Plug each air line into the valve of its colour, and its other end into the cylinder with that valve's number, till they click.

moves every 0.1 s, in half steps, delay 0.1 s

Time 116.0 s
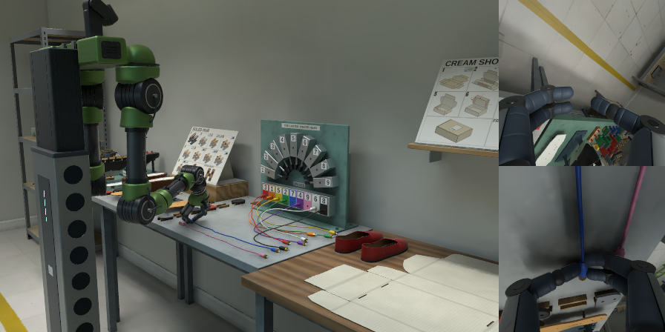C509 R442636717469595511430485430004t500491625i512511630m488513630e409596622 L276602818461588526416454529023t500520630i512481630m488481630e339596724

R500484497t500520484
R500472497t500518487i500482489m500481488
R499466498t500515490i500484491m500483490
R500464500t500514491i500485491m500484491
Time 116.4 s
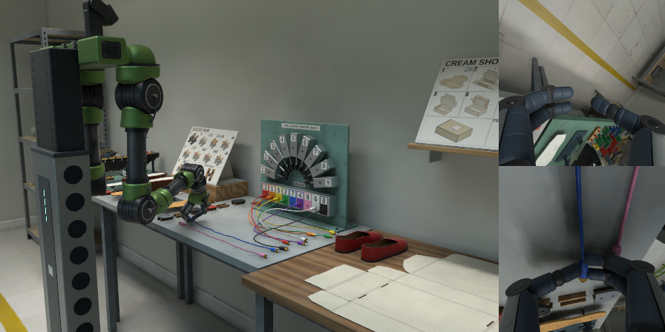C509 R442634717469594511430485430003t500491625i512511630m488512630e409596623 L277602818460588526416454529023t500520630i512481630m488481630e339596724

R499470498
R499480498
hold
hold
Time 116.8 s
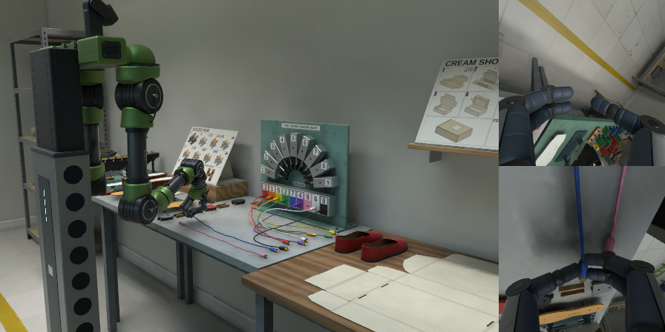C509 R442630717469595511430485430003t500491625i512510630m488512631e410596624 L276602818460588526416454529023t500520630i512481630m488481630e339596724

R500498497
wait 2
R518484497500506500500
R538466498499514498500
R564442496499524498500
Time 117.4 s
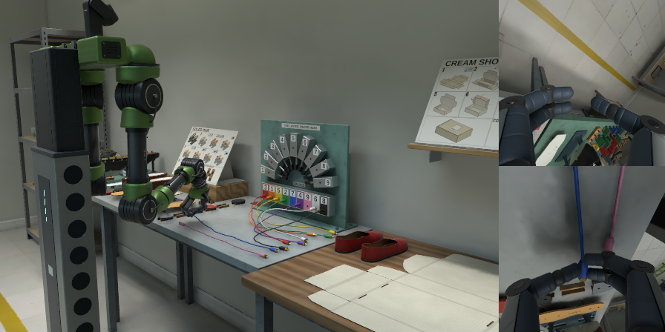C509 R444628717469594511429485431003t500491625i512510630m488512631e410596624 L276602818461588526416454529023t500520630i512481630m488481630e339596724

R584428496498534497500
R600424495496542498500
R610430495495548496500
R611440494495550496500
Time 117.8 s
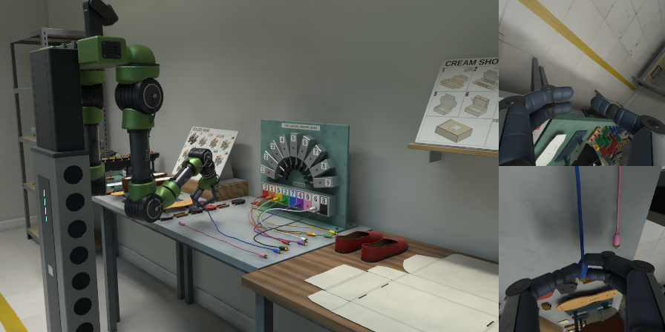C509 R457618717473595515417485446003t500491625i512510630m488512631e413596631 L276602818461588526416454529023t500520630i512481630m488481630e339596724

R609448493494550495500t500515490
R606458493494550495500
R604464494494550495500m500484490
R601472494495552496500
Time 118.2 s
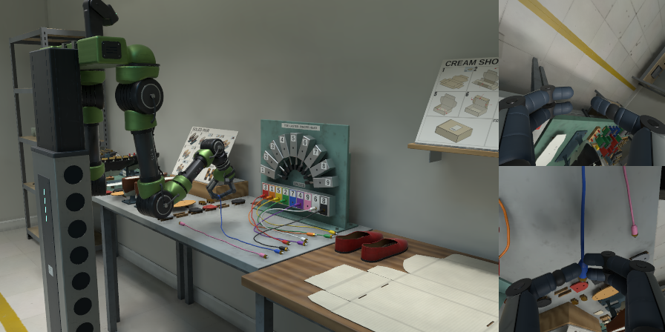C509 R474610716480596519405486471003t500491625i512510630m488512631e421595640 L277602818461588526416454529023t500520630i512481630m488481630e339596724

R600478495496552495500
R598482496496552495500
R598486496494550495500
R600490495494550495500
